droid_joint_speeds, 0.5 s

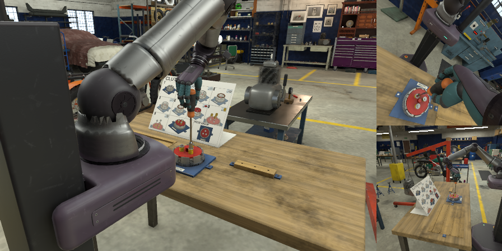R joints 9 55 46 70 -17 100 -145, 494 146 241, 0 1 -100, -100 0 0, 28, tips 15 25 124, 24 68 125, 6 68 125, -10 40 66, -21 39 59. Torso joints 796. Base. Camera -222 -419 489, 73 59 -34, 63 -78 0

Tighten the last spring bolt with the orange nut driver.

[0.00, 0.00, 0.00, -0.01, 0.00, 0.00, 0.00, 0.90, 0.002, 0.022, -0.005, -0.001, -0.013, -0.003, 0.000, -0.012, -0.003, 0.000, 0.000, -0.004, -0.001, 0.001, -0.004, 0.000, 0.000, 0.000, 0.000]
